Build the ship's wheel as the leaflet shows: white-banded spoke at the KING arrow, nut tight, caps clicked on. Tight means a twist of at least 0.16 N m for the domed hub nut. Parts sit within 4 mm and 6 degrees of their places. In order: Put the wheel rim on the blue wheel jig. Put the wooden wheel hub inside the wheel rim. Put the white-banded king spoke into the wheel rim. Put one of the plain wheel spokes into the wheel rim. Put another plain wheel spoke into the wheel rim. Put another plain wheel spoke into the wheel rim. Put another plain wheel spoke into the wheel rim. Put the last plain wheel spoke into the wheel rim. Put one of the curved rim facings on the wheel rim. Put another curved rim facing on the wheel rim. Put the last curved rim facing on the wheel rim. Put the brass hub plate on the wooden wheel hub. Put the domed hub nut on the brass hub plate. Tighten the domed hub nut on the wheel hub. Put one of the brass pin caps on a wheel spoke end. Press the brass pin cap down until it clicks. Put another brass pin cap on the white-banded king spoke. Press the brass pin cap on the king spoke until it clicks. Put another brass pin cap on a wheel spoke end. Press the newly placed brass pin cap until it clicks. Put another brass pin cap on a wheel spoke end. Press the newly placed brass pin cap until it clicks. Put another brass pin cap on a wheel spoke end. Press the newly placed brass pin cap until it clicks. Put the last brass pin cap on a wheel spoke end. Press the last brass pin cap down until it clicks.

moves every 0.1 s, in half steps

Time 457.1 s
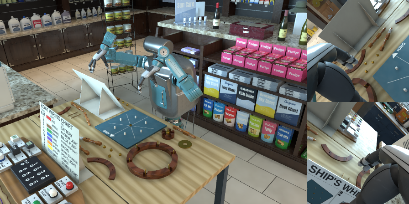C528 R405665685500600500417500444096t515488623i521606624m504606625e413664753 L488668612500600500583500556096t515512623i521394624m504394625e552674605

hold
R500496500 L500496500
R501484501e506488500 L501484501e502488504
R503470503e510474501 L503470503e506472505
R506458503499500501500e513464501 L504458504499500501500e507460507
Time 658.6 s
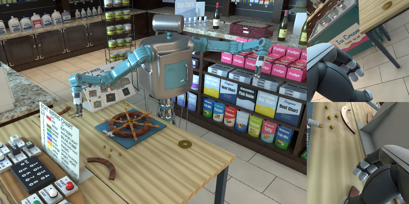C528 R374718630499600498505498400047t515516624i522578626m504578626e414694705 L671683679500600500538500593030t515476624i521431625m504430625e652657759

R389506522503566501500
R391512522503566501500
R407532518502556499500
R436556510500538500500
R465564504501522502500
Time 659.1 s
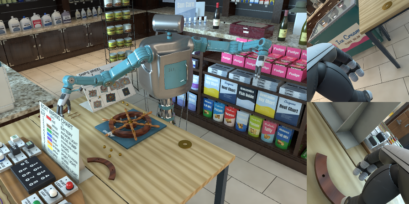C528 R349725636501600499455500411047t515516624i522578626m504578626e412691702 L671683679500600500538500593030t515476624i521431625m504430625e652657759

R485552501
R498532501
R502514499
hold
hold
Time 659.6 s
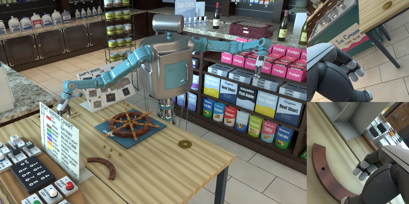C528 R348732636500600500451500413047t515516624i522578626m504578626e414693701 L671683679500600500538500593030t515476624i521431625m504430625e652657759

R500520500
R500540500500502500500
R499548498
R499544498
R500538500
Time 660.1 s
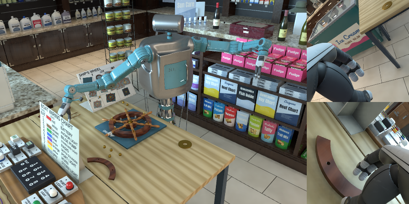C528 R347741636500600500451500413047t515516624i522578626m504578626e415695699 L671683679500600500538500593030t515476624i521431625m504430625e652657759

R500532500
R500518500
hold
Ri499500500
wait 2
Rt500506500i500495500m500495500
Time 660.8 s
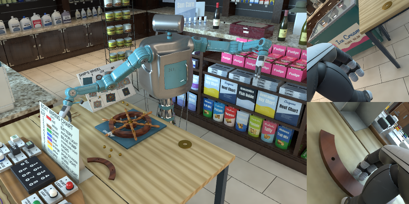C528 R347745635499600500451499413047t515516624i521577626m504577626e416696698 L671683679500600500538500593030t515476624i521431625m504430625e652657759

hold
Ri500494500m500494500
Rt500505500i500494500m500495500
Ri500494500m500494500
Rt500505500i500494500m500494500
